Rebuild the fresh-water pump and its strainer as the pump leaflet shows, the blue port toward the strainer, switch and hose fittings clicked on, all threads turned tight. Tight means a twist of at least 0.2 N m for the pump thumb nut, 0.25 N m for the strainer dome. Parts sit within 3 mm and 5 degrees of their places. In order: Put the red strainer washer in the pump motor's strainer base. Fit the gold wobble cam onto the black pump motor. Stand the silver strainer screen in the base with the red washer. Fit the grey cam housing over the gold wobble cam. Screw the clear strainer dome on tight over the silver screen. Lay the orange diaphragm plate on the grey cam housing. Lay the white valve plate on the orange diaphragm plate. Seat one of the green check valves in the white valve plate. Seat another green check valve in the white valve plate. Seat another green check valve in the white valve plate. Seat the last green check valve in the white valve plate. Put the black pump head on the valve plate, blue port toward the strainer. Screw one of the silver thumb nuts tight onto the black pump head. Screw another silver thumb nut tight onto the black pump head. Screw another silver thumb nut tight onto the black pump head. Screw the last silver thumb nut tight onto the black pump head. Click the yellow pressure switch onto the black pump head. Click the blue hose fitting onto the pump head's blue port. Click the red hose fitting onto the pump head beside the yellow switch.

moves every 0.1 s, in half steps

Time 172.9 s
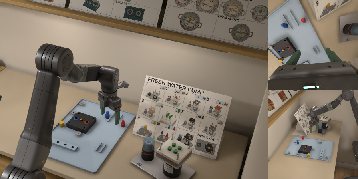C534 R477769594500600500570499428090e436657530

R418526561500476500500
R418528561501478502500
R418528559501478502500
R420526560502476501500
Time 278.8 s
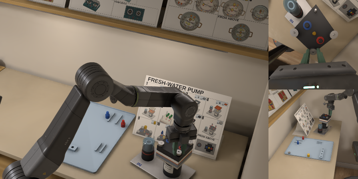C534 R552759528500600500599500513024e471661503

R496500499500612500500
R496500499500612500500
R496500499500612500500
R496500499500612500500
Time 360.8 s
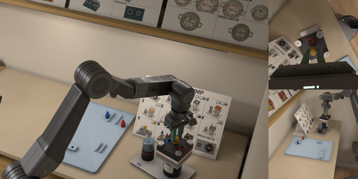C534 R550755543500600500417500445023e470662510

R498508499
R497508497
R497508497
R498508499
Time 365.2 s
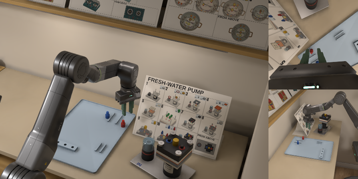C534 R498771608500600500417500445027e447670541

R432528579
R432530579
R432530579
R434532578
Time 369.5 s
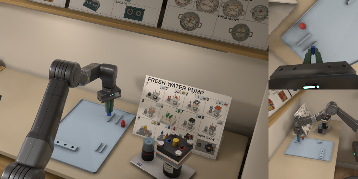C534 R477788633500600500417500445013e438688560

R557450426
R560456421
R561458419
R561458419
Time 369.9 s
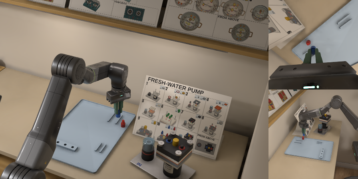C534 R490779617500600500417500445013e444676549

R560458421
R560458421
R561458419
R561456419
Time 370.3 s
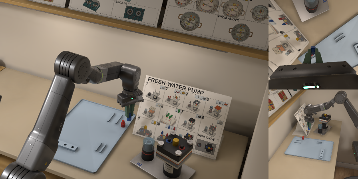C534 R504770600500600500417500445013e449668538

R560456421
R558458420
R558460420
R560458421
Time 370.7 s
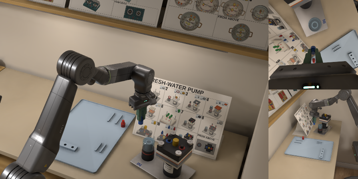C534 R517761583500600500417500445013e454662527

R560456421
R560456421
R558458420
R558458420
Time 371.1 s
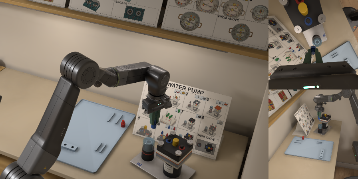C534 R530752566500600500417500445013e458659518

R558462420
R555472424
R548486434
R530506458
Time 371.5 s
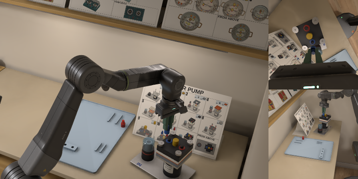C534 R543747550499600500417500445013e464659511

R511518482
R499516496
hold
hold
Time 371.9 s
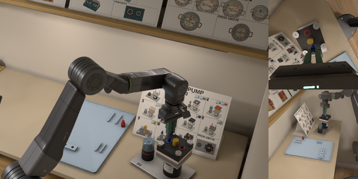C534 R544749548500600500417500445013e465660511

hold
hold
hold
R496498499
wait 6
R496500499
R496504499
R499508498
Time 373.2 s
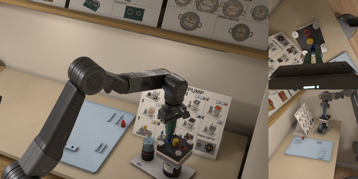C534 R544750548500600500417500445013e465660511

R499510498
R497510497
R496508499
R496508499
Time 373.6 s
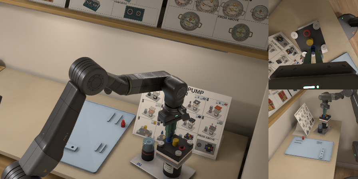C534 R544753548500600500417500445013e466660511

R496508499
R496506499
hold
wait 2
R496506499
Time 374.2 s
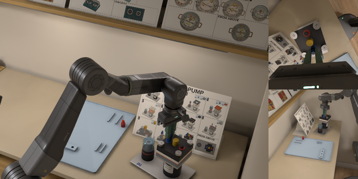C534 R544754548500600500417500445013e466660512

R496514499
R496520499
R496526499
R496528499
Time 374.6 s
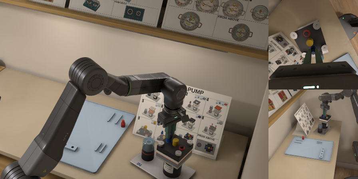C534 R544754548501600500417501445013e466661512

R496524499
R496518499
R496508499
R496500499
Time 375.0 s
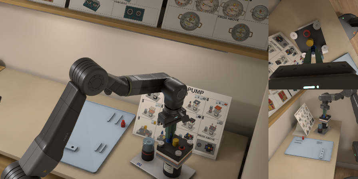C534 R544754548500600500417500445013e466661512

R496494499
hold
hold
R496494499500500500511
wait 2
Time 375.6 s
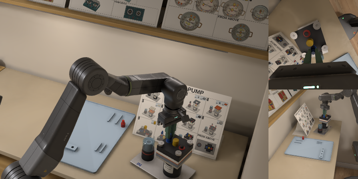C534 R544754548500600500417500445013e466660511

hold
hold
R497498497
R499496498
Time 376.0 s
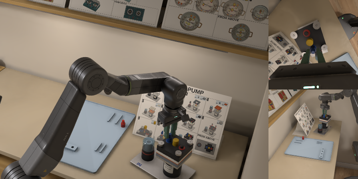C534 R544754548500600500417500445024e466660511

R499482498
R493468502500500500503
R477462523500494500500
R461468548500488500500
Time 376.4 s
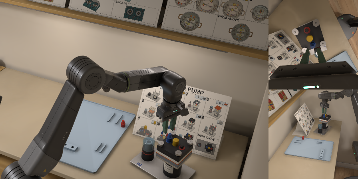C534 R541748551500600500418500442027e464659511

R447494567500484500500
R439518573500482500500
R438534577500482500500
R438540577500482500500
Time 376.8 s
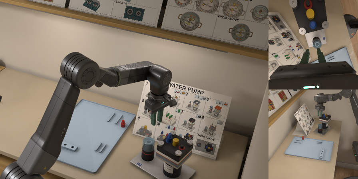C534 R529752568500600500426500432027e458659518

R439544575502480501500
R439544573502480501500
R441542574500482500500
R441542575500482500500
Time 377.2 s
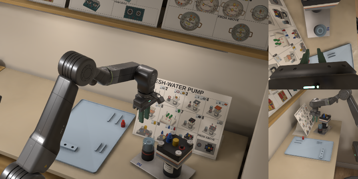C534 R517762584500600499437499423027e455663527

R441542575502480501500
R439544573502480501500
R439544575502480501500
R441542575501478498500
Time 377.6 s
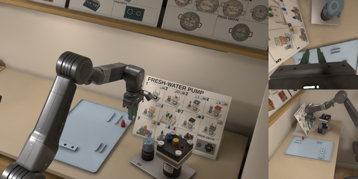C534 R504772601500600500449500414027e451669538

R445542576501478498500
R447544577502478501500
R462546573502484501500
R477544562500490500500
